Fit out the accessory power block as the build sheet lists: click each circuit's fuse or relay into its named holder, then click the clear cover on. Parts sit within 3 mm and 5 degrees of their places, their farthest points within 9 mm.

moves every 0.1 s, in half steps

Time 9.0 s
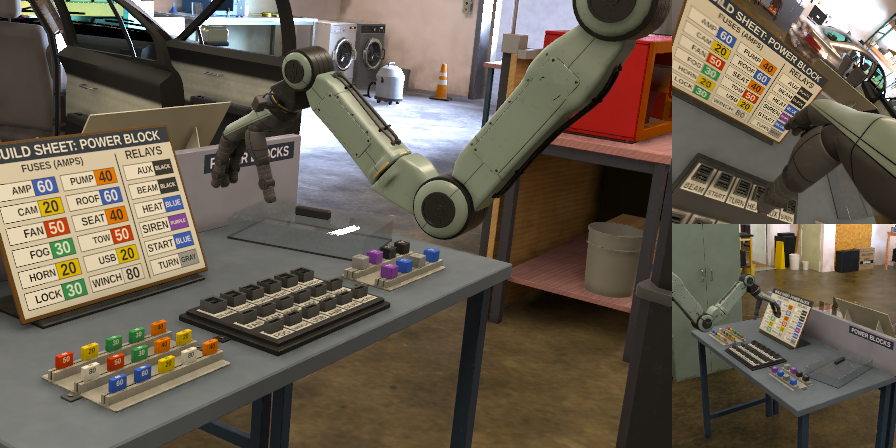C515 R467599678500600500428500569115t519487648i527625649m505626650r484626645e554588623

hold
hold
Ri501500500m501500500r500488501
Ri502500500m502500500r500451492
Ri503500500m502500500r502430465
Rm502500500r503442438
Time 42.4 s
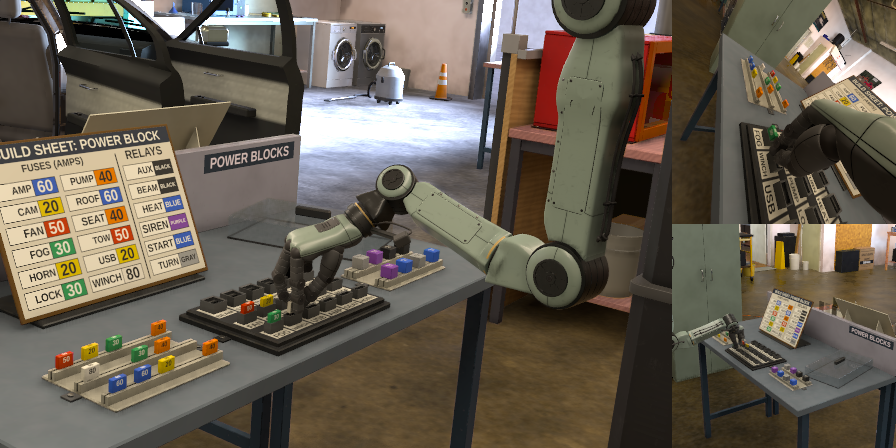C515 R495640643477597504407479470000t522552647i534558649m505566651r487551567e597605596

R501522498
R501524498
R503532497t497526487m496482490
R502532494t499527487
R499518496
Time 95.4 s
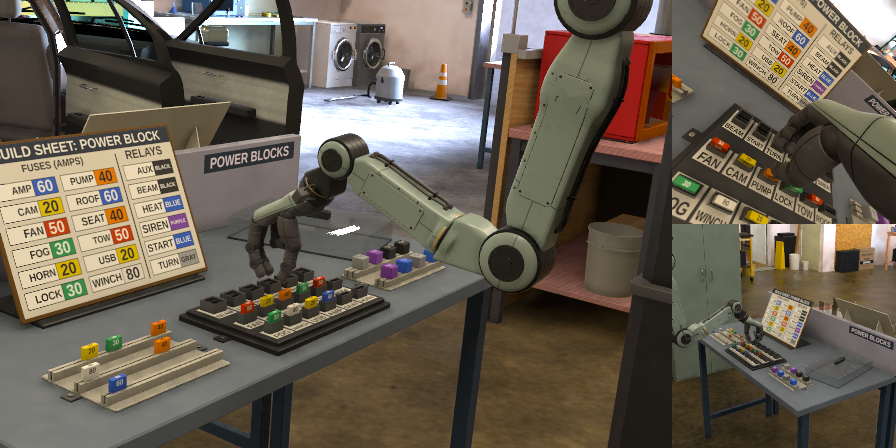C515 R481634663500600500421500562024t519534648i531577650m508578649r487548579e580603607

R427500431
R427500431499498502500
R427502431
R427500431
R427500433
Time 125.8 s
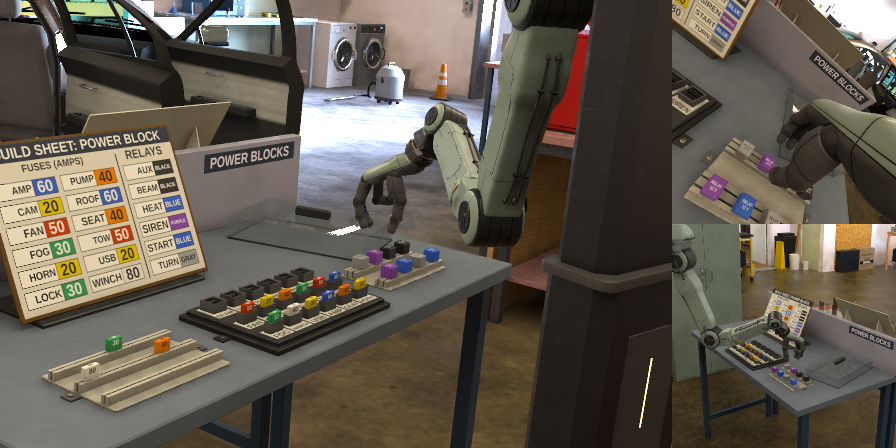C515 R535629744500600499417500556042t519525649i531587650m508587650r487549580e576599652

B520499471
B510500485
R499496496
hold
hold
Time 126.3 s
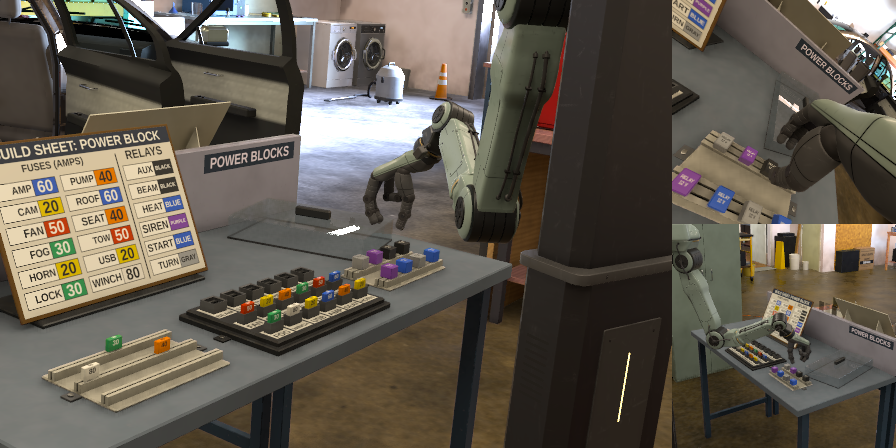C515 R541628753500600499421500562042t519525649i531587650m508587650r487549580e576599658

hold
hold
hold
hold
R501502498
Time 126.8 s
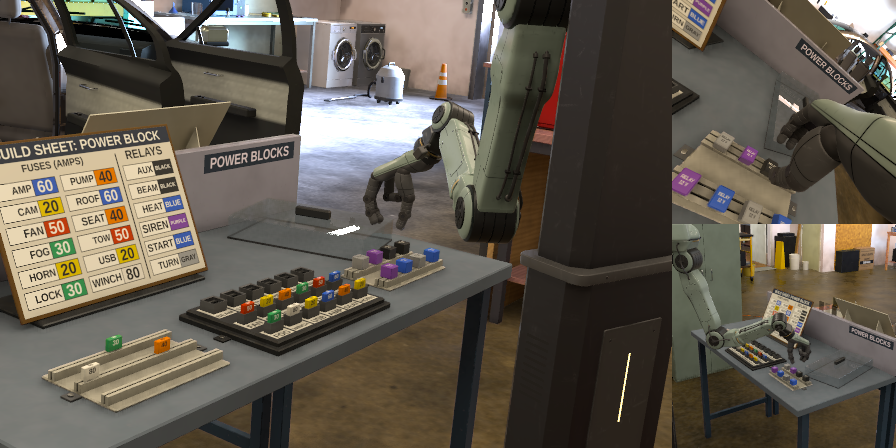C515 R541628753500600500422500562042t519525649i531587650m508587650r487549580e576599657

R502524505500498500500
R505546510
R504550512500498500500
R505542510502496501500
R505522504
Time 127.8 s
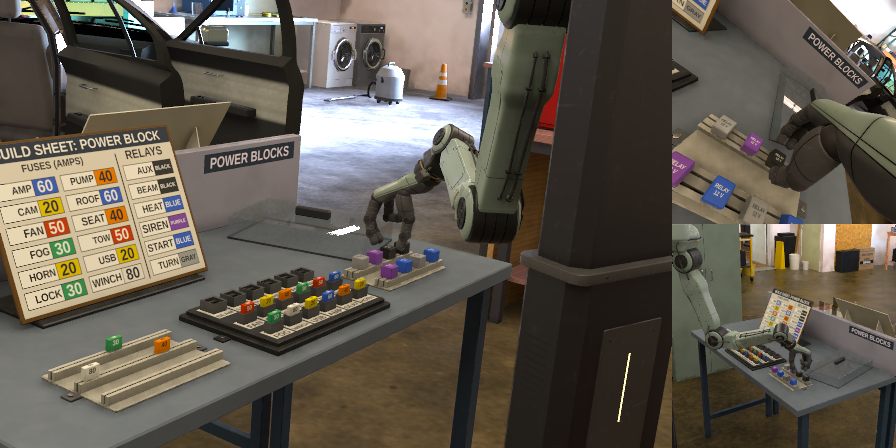C515 R542641756500600500420500560041t519526649i531586650m508587650r487549580e576599657

R502528501t500506500i500494500
R499514502t500505500i500494500m500495500
R500508500t500505500i500494500m500495500
Rt500505500i500494500m500495500
Rt500505500i500497500m500495500
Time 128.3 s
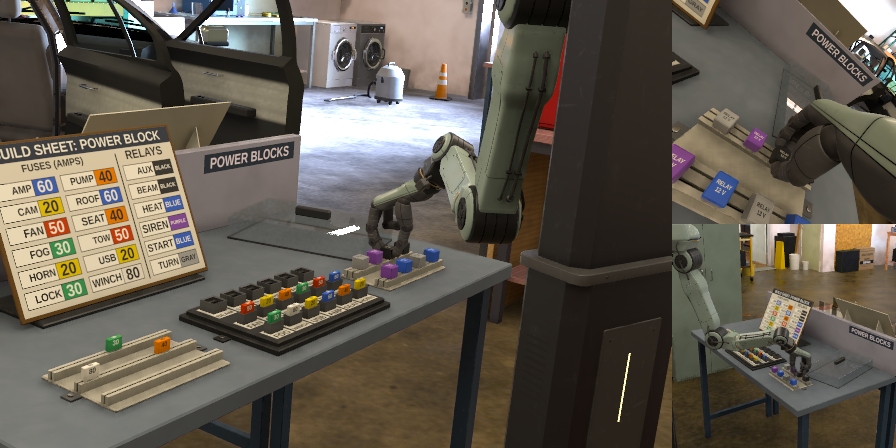C515 R542645756500600500419500559025t519534649i531577651m508578650r487549580e576599657

Rt500500499i500499500m500495500
Rt501512497i499492498m500495498r500500498
R500496500t502525492i498486495m499490495r500500496
R500474500t504534487i497482493m499486493
R499448497r500500496
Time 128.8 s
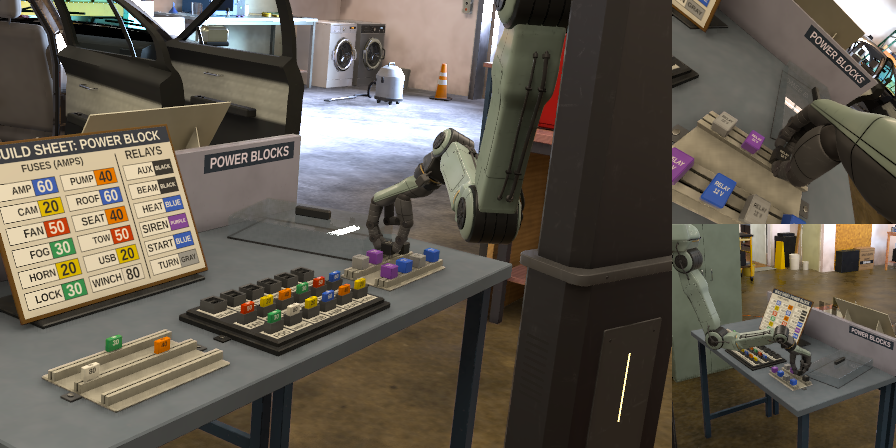C515 R542641756500600500419500559021t519536648i530576650m508576649r487549576e576599657

R485434482i498482494r500500497
R469436463t504532488m499486494r500500497
R451460442r500501497
R439486429
R435500423r500501497
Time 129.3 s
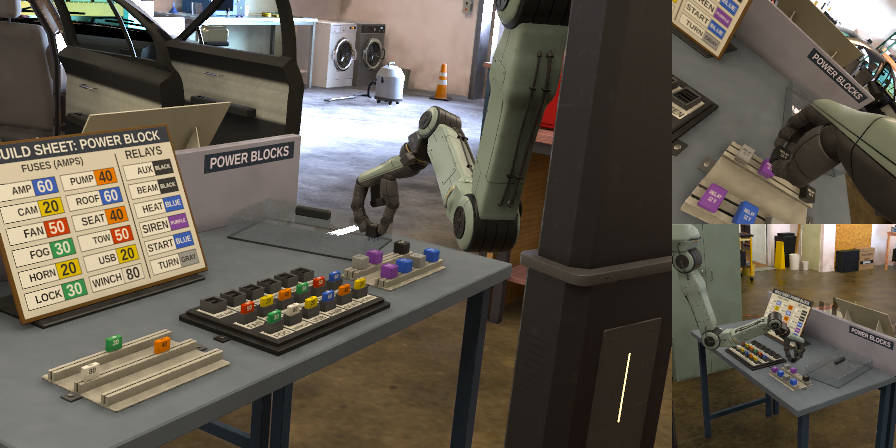C515 R531630742500600501419500559021t519536648i532576650m508577649r487550571e574601650

R433502420
R433500420r500501497
R433500422
R435502423
R435502421
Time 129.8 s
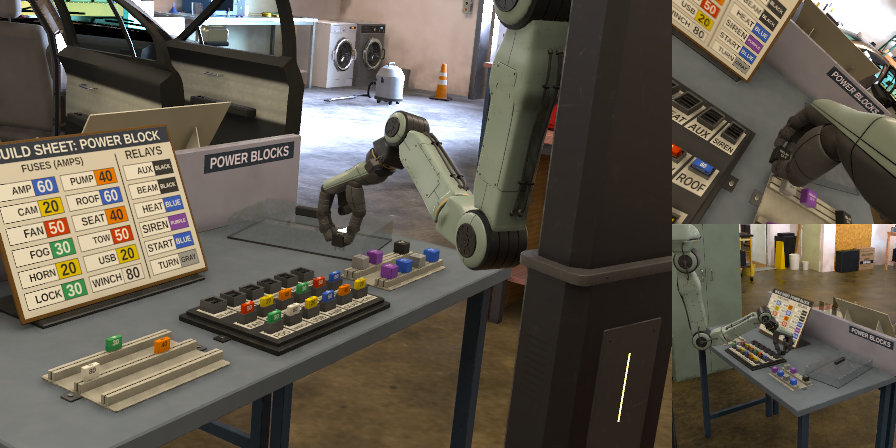C515 R512631720500600501420500559021t519536648i532576650m508577649r487551568e574604635

R435500421
R435500423
R435500423
R435500421
R433498422
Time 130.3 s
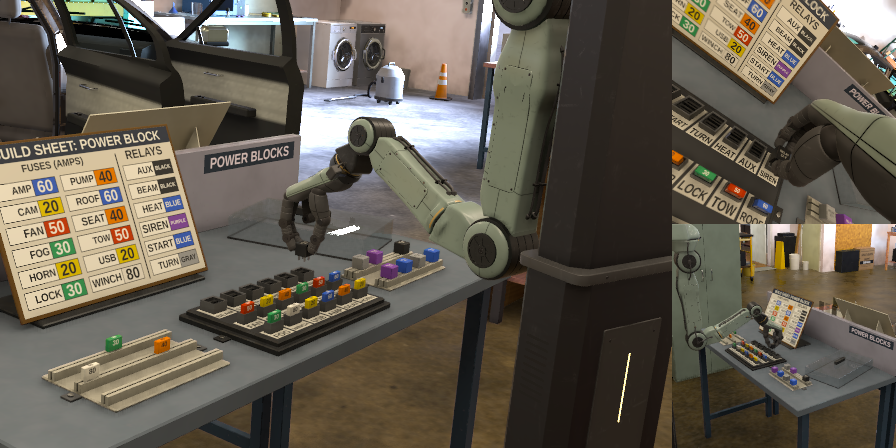C515 R496630700500600501420500559021t519536648i532576650m508577649r487551568e577605626

R433500422
R435500423
R435500423
R435500423
R435500421
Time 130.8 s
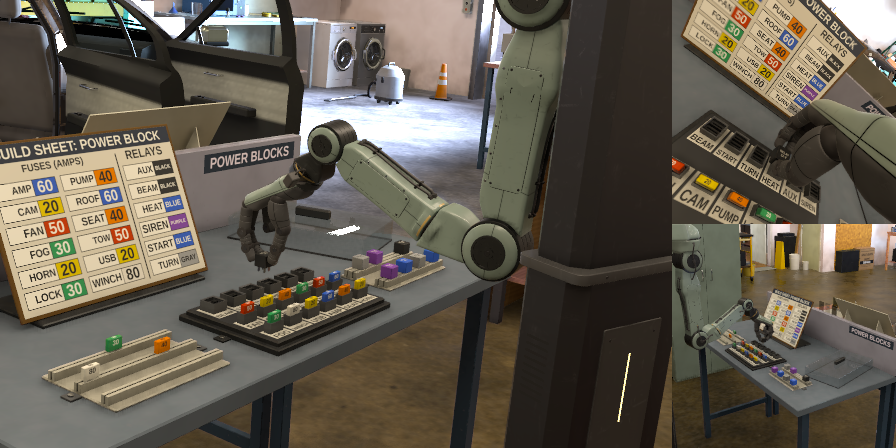C515 R476630676500600501420500559021t519536648i532576650m508577649r487551568e575605626

R435500421
R433500422
R434504425
R440506431
R460520453
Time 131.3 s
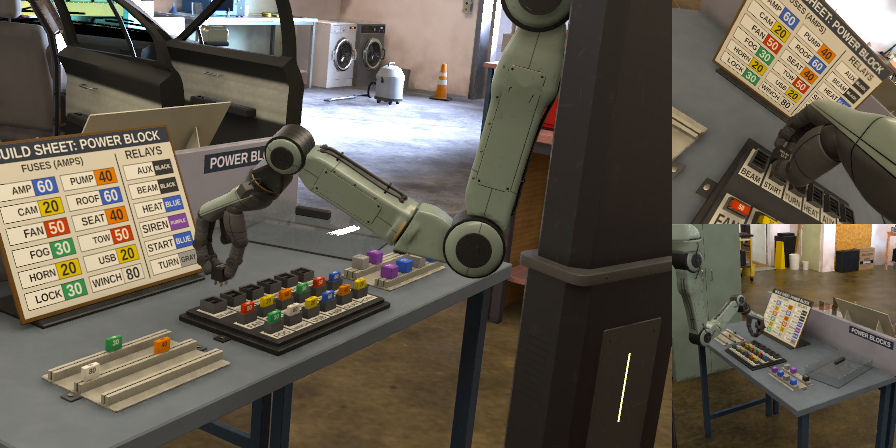C515 R459632655500600501419500559021t519536648i532576650m508577649r487551568e566604626

R480530478
R496522494
hold
hold
R500500500
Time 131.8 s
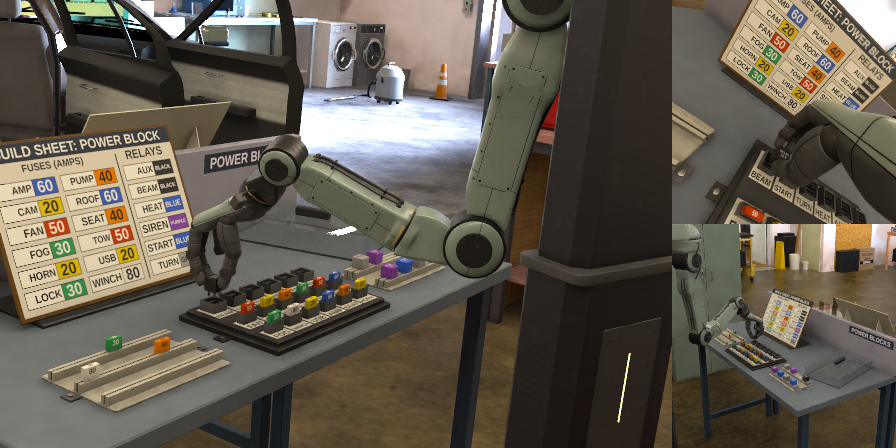C515 R457636654500600500419500559021t519536648i532576650m508577649r487551568e566604626

hold
R500508500500504500500
R501514498500506500500
R501522498500504500500
R500528500
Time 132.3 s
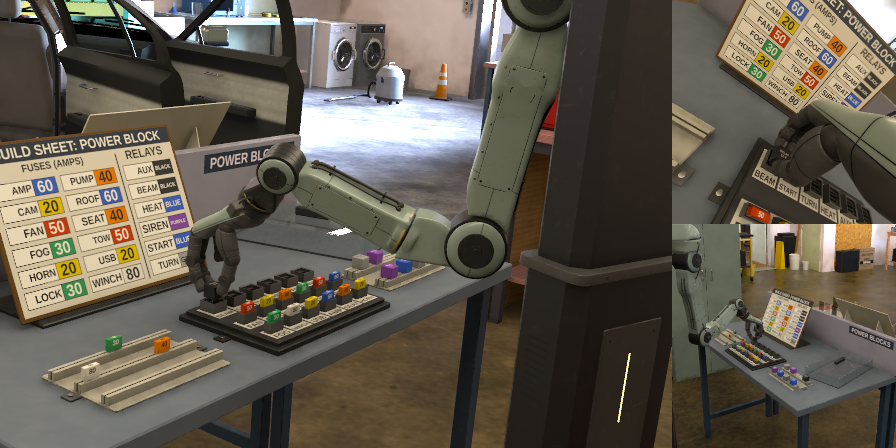C515 R457639654500600500421500562021t519536648i532576650m508577649r487551568e566604626

R500534500t505532488i496481493r500501499
R500542500
R502544501t504533488i497483494
R502544501
R500518500
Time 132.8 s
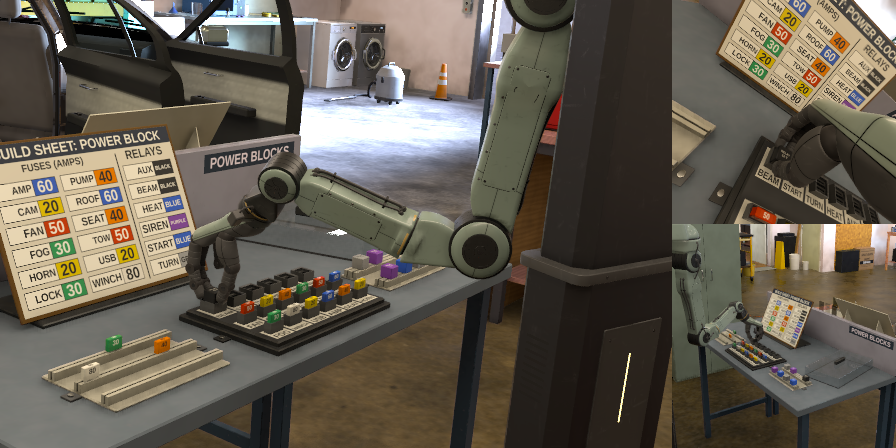C515 R457642654498600500421498562020t518536648i530575650m507576649r487552567e567604626

R500500500
R500496500
hold
hold
hold
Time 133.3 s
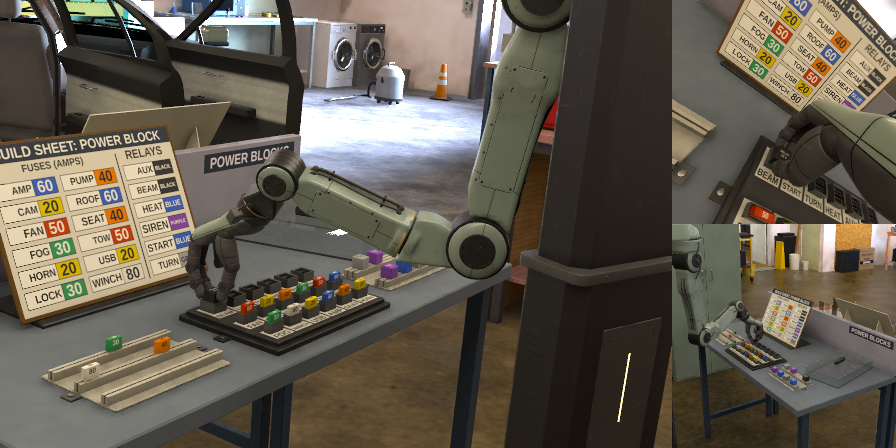C515 R457642654500600500421500562021t518536648i530576650m507577649r487552567e567604626

hold
Rt502517495i499491497m500492497
Rt500501500i500501500m500500501
Rt500499500m500501500
hold
Rt500500499i500501500m500501499
hold
Rt500496500i500505500m500505500r500500501
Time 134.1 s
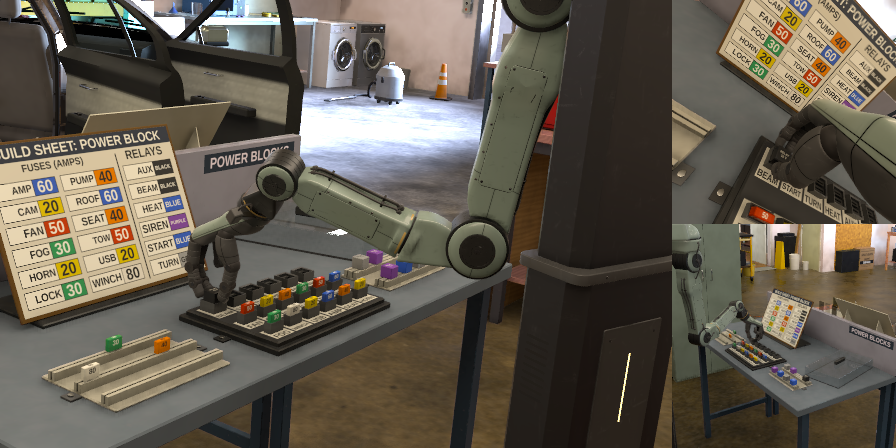C515 R457642654500600500421500562026t518533648i531578650m508579649r487552567e567604626

Rt501491500i500508500m500508500r500498506
Rt501491500i500508499m500508500r500497508
Rt501495500i500505500m500504500r500497508
Ri500502500r500499506
Rr500500504
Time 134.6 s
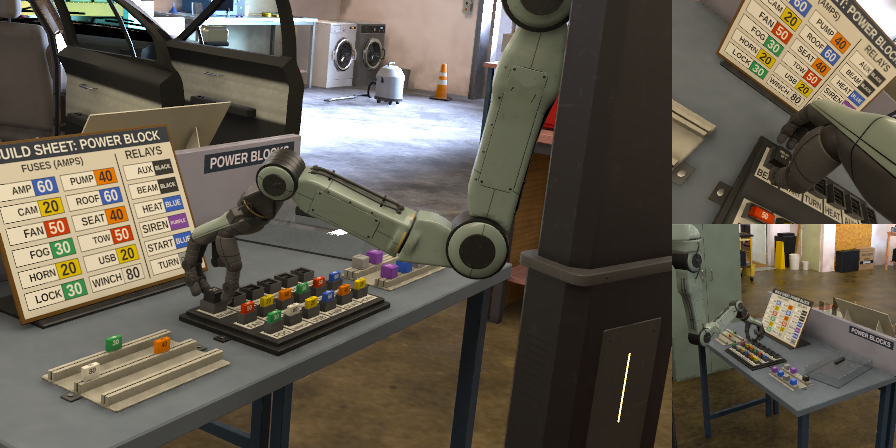C515 R457641654500600500421500562044t519525648i531587650m508587650r487548577e567604626

R504486501t500501500
R507462505
R524456522r500500501
R553472547
R577488564
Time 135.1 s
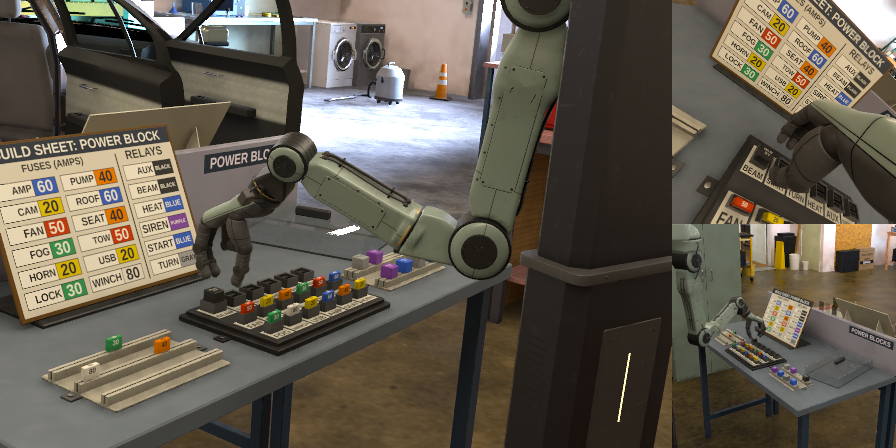C515 R461634657500600500421499562043t519525648i531587650m508587650r487549579e570604626

R583496569
R581500570
R579502569
R580502568
R580502568
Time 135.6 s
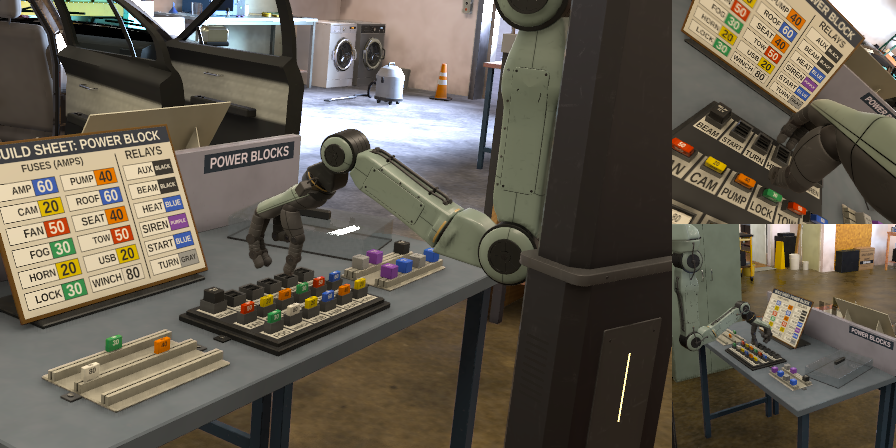C515 R486634678499600500421500561043t519525648i531587650m508587650r487549580e583605621

R580502568501502498500
R581500570
R582502568
R580502568
R579502569
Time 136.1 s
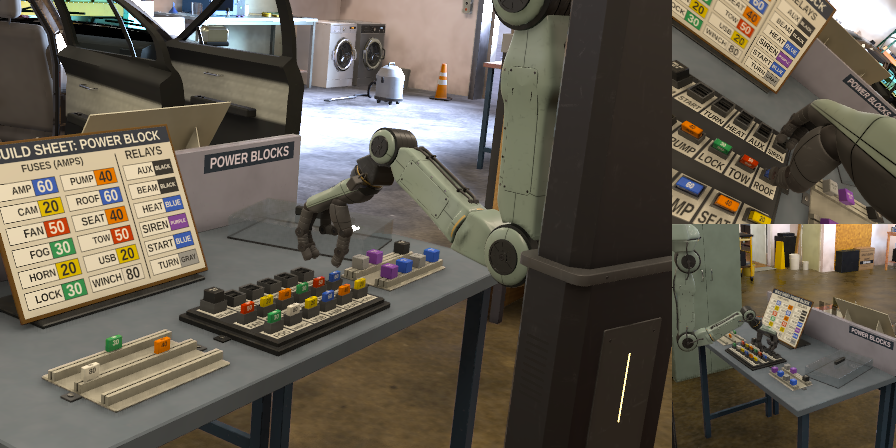C515 R506634695499600499421500562043t519525648i531587650m508587650r487549580e584605617

R581502570
R581502570
R579500569
R579500569
R580500568
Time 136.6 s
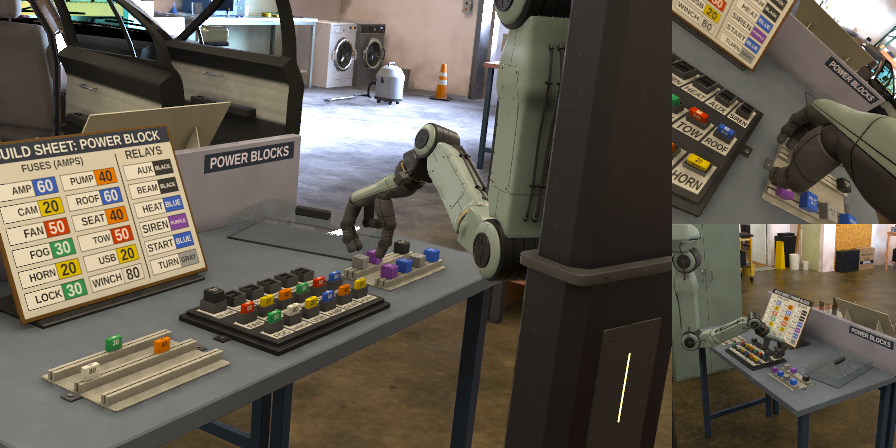C515 R528634715499600500421499562043t519525648i531587650m508587650r487549580e579605623

R580502568
R578506567
R563514555
R539528533
R517528513
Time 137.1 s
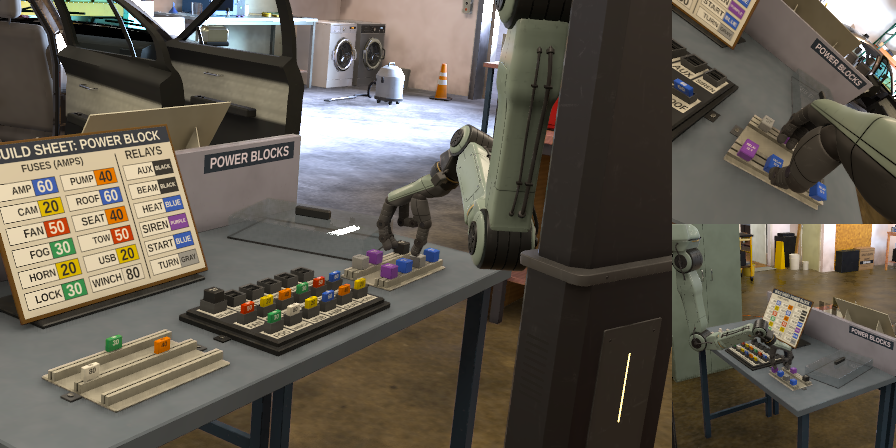C515 R548638732499600499421500562043t519525648i531587650m508587650r487549580e579604635

R504514501
hold
hold
hold
R501516503500496500500t500503500i500496500m501497500
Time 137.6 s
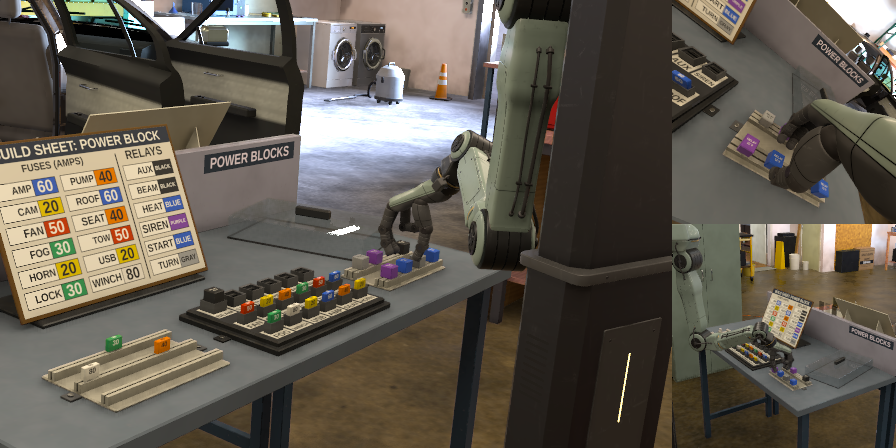C515 R549640732500600500422500562043t519525648i531587650m508587650r487549580e579604635

R503530503500492500500t500504500i500495500m501496500
R504526501t500504500i500495500m500496500
R502516501t500503500i500495500m500496500
Rt500503500i500495500m500496500
Rt500503500i500495500m500496500
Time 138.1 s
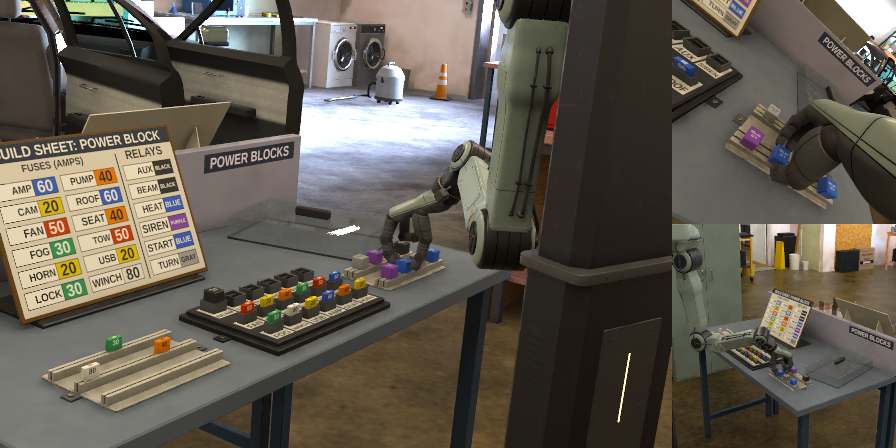C515 R550645733500600500419500559031t519531648i531579650m508581650r487549580e579604635

Rt500503500i500495500m500496500
Rt500503500i500494500m500496500
Rt500504500i500500499m500496500
R500496500t500499500i500498499m499500500
R501476498t501511497i499492498m500495498r500500498
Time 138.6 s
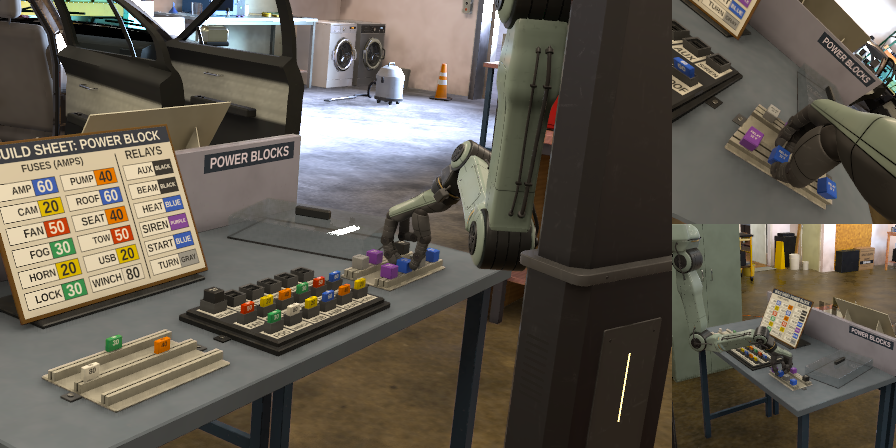C515 R549645733500600500419500559025t520533649i531577650m508577650r487549580e579604635

R497450497t502524492i498486496m499490495r500500496
R481436487t503532489i497483495m499486494
R464434472i497483494r500500496
R444460454m500486494r500500497
R428486442r500500497
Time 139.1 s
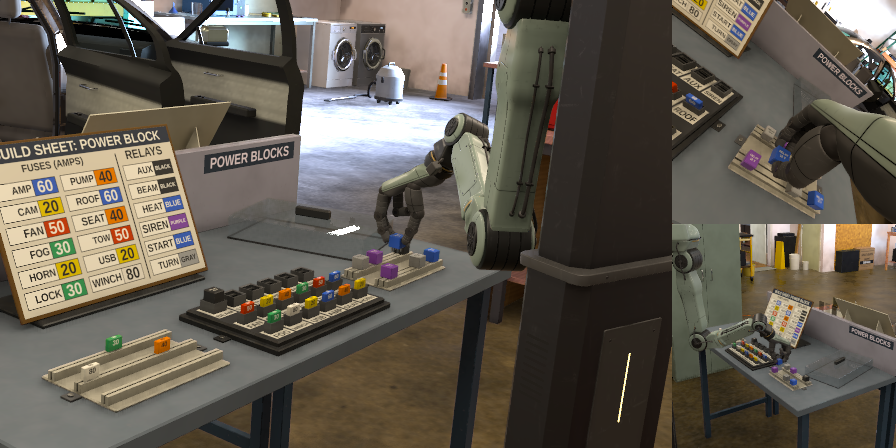C515 R542630727500600500420500559021t519535648i530575650m508576649r487549574e578604633

R419500436r500501497
R421500437
R421500437r500501497
R421500437
R421502437r500501497
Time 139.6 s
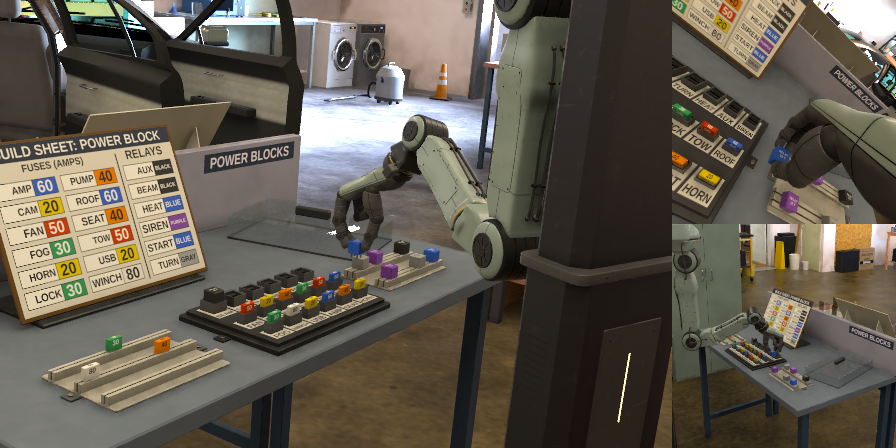C515 R522630711501600500420500559021t519535648i530575650m509576649r487550570e580605622

R422500435
R421500437
R421500437
R421500437
R421500437
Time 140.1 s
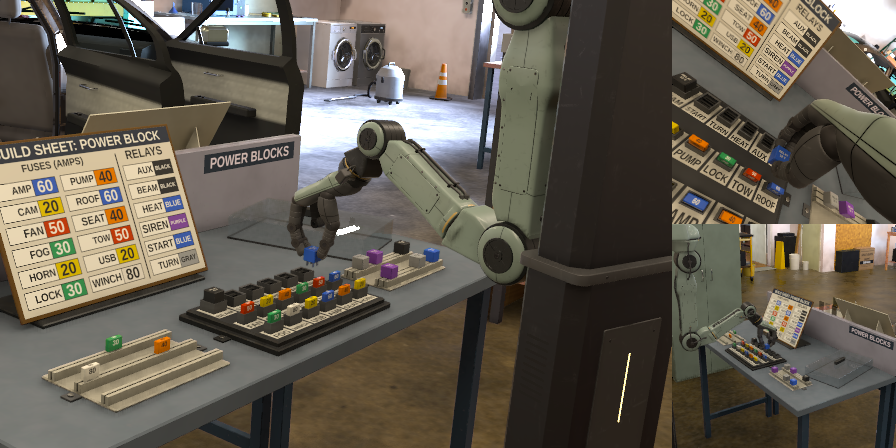C515 R498630691501600500420500559021t519535648i530575650m509576649r487551568e582605621

R421500437
R423500438
R421500437
R421500437
R423504438
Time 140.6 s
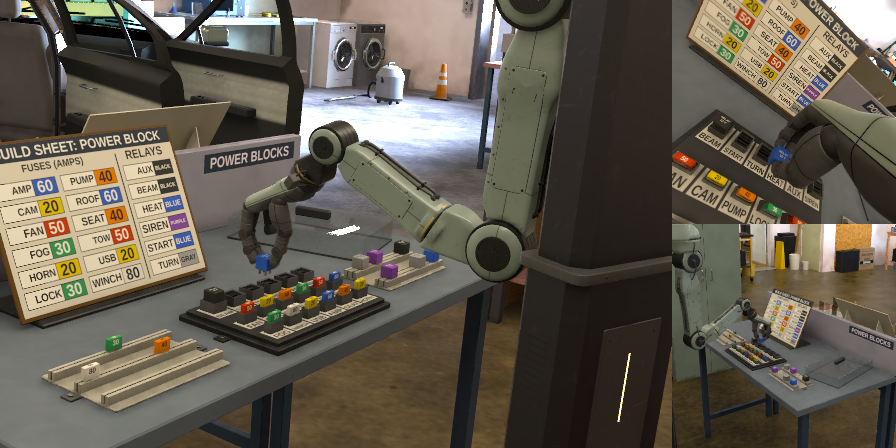C515 R476631673500600500420500559021t519535648i530575650m509576649r487551568e576605625

R429508444
R452520463
R476530483t505531489r500501499
R493522495
hold
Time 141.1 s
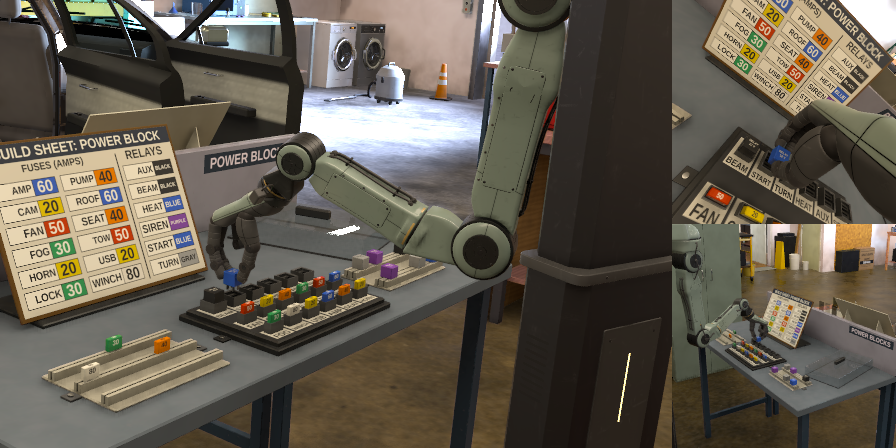C515 R465636664501600500419500559021t519535648i530575650m509576649r487551567e570604626

hold
hold
R499506502500502500500
R499514502500504500500
R502522501500504500500
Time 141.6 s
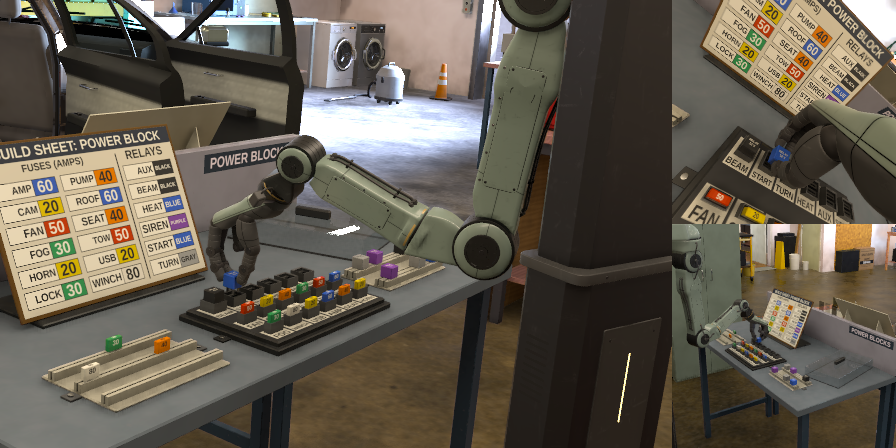C515 R465637665500600500420500560021t520535648i530575650m509576649r487552567e571605626

R502526501
R500532500
R500542500
R499544502
R499538502
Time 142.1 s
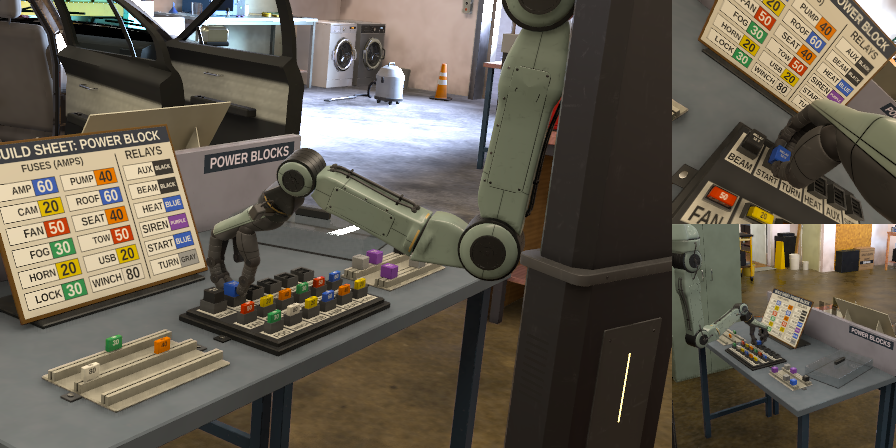C515 R465642665499600500421499561021t519535648i530574650m508575648r487552567e572604626

R500518500
R500500500
R500496500
hold
hold
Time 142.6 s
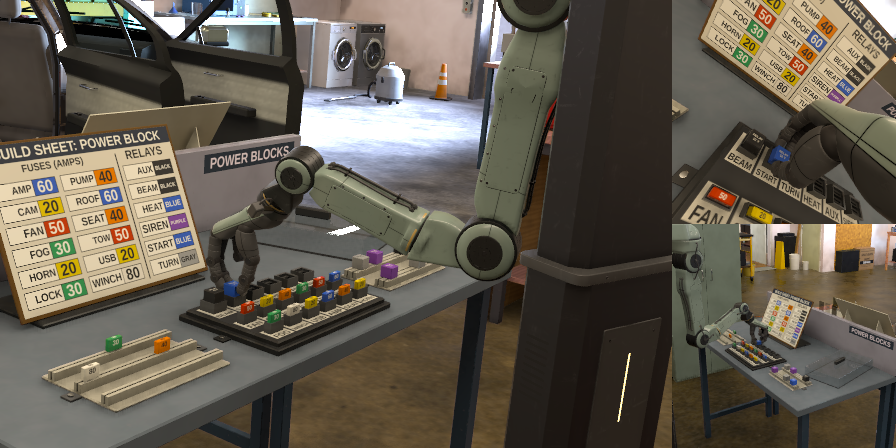C515 R465642665500600500421500561021t520535648i530575650m509576649r487552567e572605626

hold
Rt503530489
Rt501516495i499491497m499493497
Rt500501500i500501500m500500501
Rt500499500m500501500
hold
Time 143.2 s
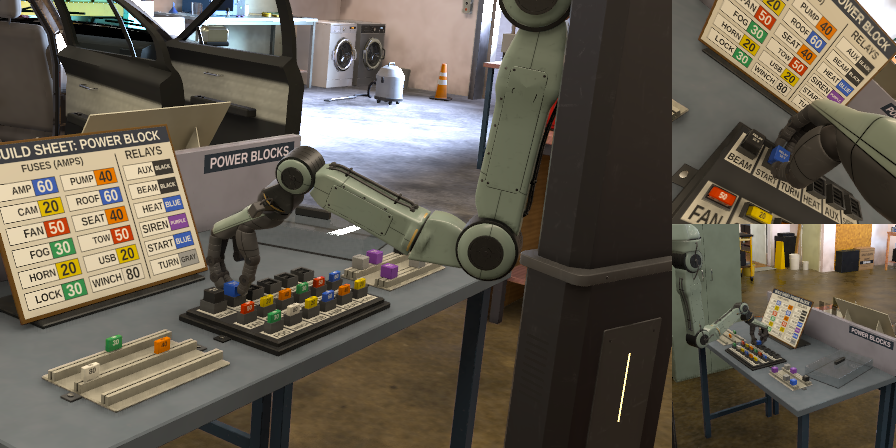C515 R465641665500600500421500561024t519534648i531576650m508577650r487552567e572605626

Ri500501500m500501499
Rt500500499
Rt500496500i500505500m500505500r500500501
Rt500492500i500509500m500508500r500498506
Rt500492501r500497508
Rt500496501i500505500m500504501r500497508
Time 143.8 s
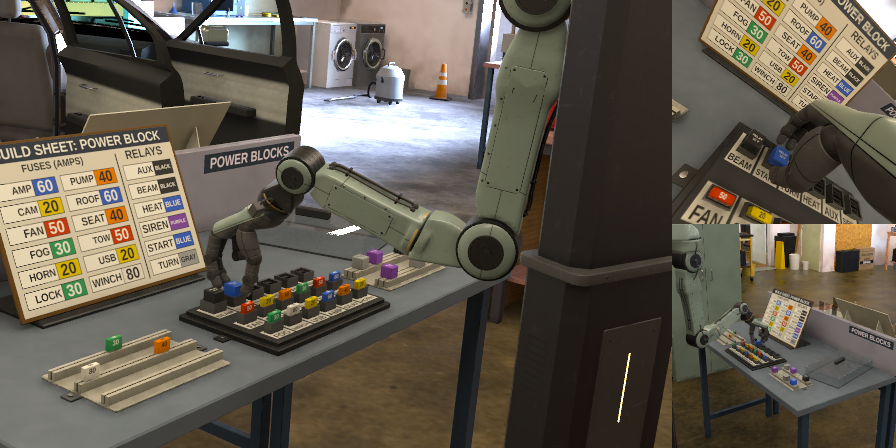C515 R465641665500600500421500561041t519525649i531586650m509585649r487549574e572605626

Rr500499506
Rr500500504
R501486503m500501500r500500503
R504464506
R520458522r500500501
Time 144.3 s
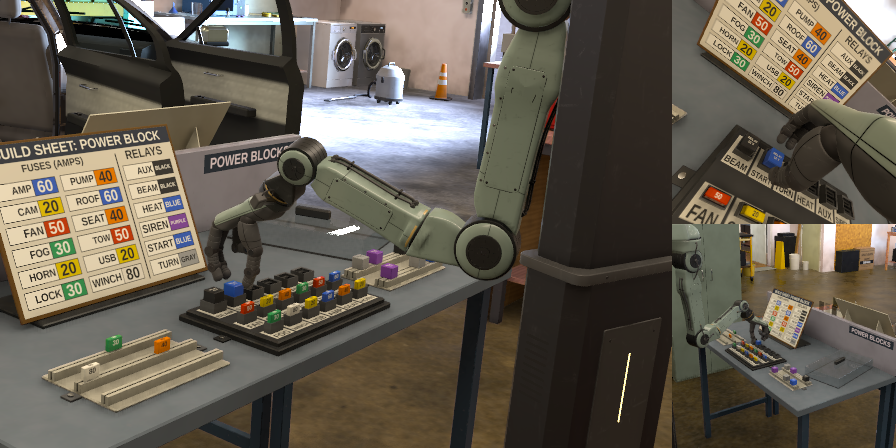C515 R466638665500600500421500561043t519525649i531587650m509587650r487548579e571605626

R544470548
R561486567
R566496575
R568502576
R567502573501498498500
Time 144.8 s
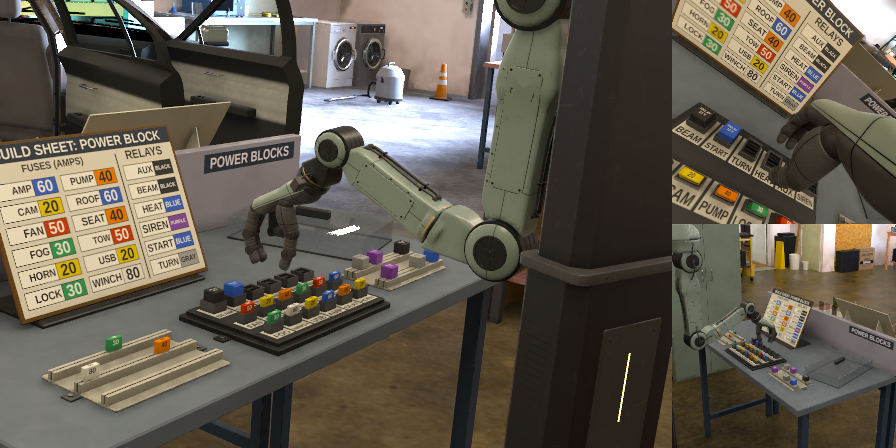C515 R483634685500600499421500561043t519525649i531587650m509587650r487548580e577605625

R567502573
R566502575
R568502576502500501500
R566500575
R567500573
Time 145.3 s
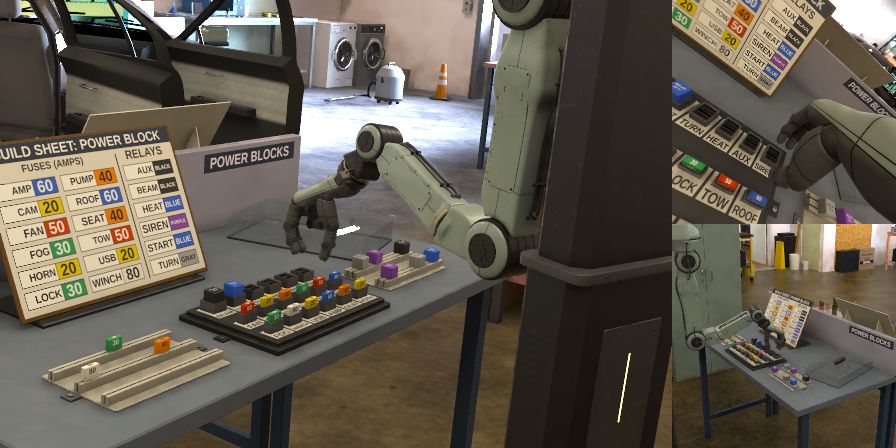C515 R501634706499600500420499560043t519525649i531587650m509587650r487548580e577605626

R567502573501500498500
R567502573
R566502575501498498500
R566502575
R565506573
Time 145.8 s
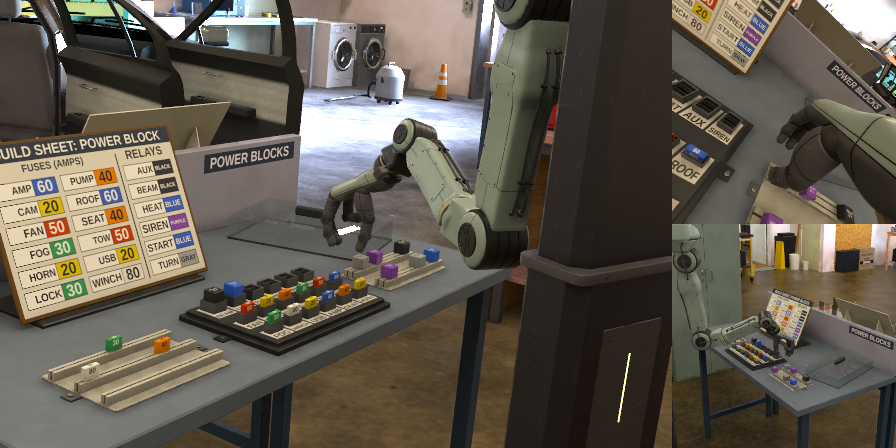C515 R520635727499600500419500559043t519525649i531587650m509587650r487548580e575604635

R551516557
R531528533
R512526513
R503512503
hold
